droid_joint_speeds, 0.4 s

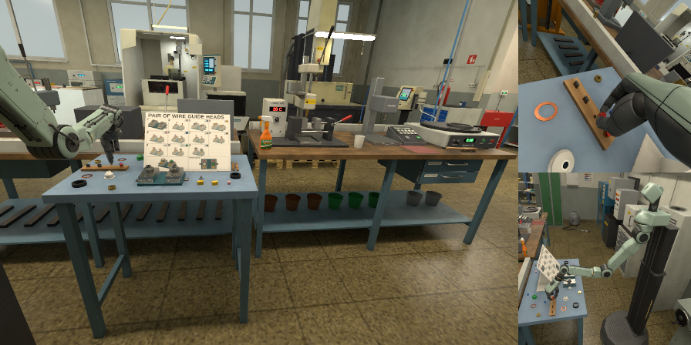R joints 7 30 71 20 -70 -33, 759 -5 916, 0 0 -100, 91 41 0, 1, tips 20 42 148, 22 71 149, 8 53 78, -13 50 69. Torso joints 733. Base. Camera -473 -457 1320, 91 -21 -37, -20 -98 5

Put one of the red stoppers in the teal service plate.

[0.35, -0.04, 0.24, 0.31, -0.45, -0.56, 1.00, 0.000, 0.000, 0.000, 0.000, 0.000, 0.000, 0.000, 0.000, 0.000, 0.000, 0.000, 0.000, 0.000, 0.000, 0.000, 0.000]
